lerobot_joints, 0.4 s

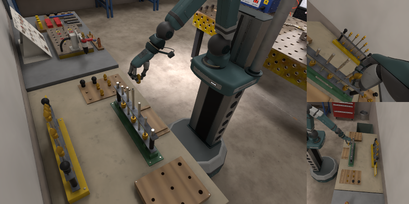R joints 8 2 132 6 -3, 509 -50 288, 5 -4 -100, 99 -10 5, 10, tips 14 34 124, 23 59 125, 6 60 125. Torso joints 628. Base. Camera 881 586 837, -43 -59 -69, -83 55 5
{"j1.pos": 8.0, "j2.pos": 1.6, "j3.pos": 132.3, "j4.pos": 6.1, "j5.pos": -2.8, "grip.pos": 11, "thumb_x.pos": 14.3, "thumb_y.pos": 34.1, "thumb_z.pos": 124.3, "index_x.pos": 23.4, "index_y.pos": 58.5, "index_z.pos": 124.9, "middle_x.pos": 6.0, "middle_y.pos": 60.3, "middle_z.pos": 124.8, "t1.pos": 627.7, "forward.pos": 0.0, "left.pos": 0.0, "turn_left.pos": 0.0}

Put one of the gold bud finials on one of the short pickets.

{"j1.pos": -4.3, "j2.pos": 4.7, "j3.pos": 126.3, "j4.pos": 9.3, "j5.pos": -2.1, "grip.pos": 0, "thumb_x.pos": 15.0, "thumb_y.pos": 41.7, "thumb_z.pos": 122.3, "index_x.pos": 22.6, "index_y.pos": 54.6, "index_z.pos": 123.6, "middle_x.pos": 5.9, "middle_y.pos": 56.3, "middle_z.pos": 123.0, "t1.pos": 627.7, "forward.pos": -0.1, "left.pos": 0.0, "turn_left.pos": 0.0}
